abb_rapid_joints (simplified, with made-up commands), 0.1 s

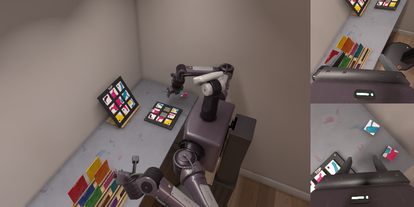R joints 109 93 -109 119 -80 -22 -27, 420 -462 73, 31 -25 -92, -62 -78 0, 64. L joints 86 137 -51 138 -65 52 -132, 285 351 286, 49 -47 -73, -86 -40 -32, 110. Torso joints 703. Base. Camera -65 734 1180, 34 -65 -68, -89 -45 -3
T_ROB_R: MoveAbsJ [108.9,92.5,-109.3,118.8,-79.5,-22.2,-27.2], v10, fine, tool0;
T_ROB_R: g_MoveTo 64.0;
T_ROB_L: MoveAbsJ [85.8,136.9,-50.6,138.1,-65.2,52.2,-132.0], v10, fine, tool0;
T_ROB_L: g_MoveTo 110.0;
Set_torso [702.9];
Set_base [0.0,0.0,0.0];

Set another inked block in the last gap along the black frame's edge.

T_ROB_R: MoveAbsJ [107.1,85.7,-108.9,107.6,-81.1,-22.5,-17.0], v500, fine, tool0;
Set_base [-0.1,-0.1,0.0];
